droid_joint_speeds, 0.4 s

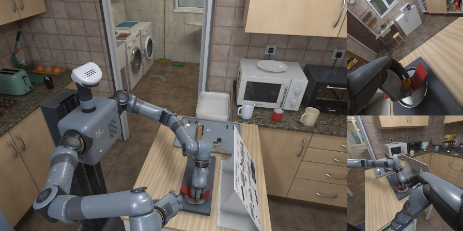R joints 65 78 -37 71 138 -98 -12, 544 -319 299, -49 42 -76, 66 75 -1, 96, tips 17 -13 122, 29 106 123, 6 107 125, -18 107 121. L joints 63 28 -51 81 80 -67 -25, 618 -52 56, 0 1 -100, -18 98 1, 25, tips 17 -25 123, 25 -66 124, 6 -66 124, -13 -40 66. Torso joints 663. Base. Camera 755 -775 1005, -27 78 -56, 95 33 0

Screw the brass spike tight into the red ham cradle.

[0.00, 0.00, 0.00, 0.01, 0.00, 0.01, 0.01, 0.00, 0.000, 0.000, 0.000, 0.000, 0.000, 0.000, 0.000, 0.000, 0.000, 0.000, 0.000, 0.000, -0.12, 0.11, -0.15, 0.38, -0.75, 0.15, 1.30, 0.86, -0.001, -0.021, 0.000, 0.000, 0.014, 0.000, 0.000, 0.011, 0.000, 0.000, 0.000, 0.000, 0.000, 0.000, 0.000, 0.000]
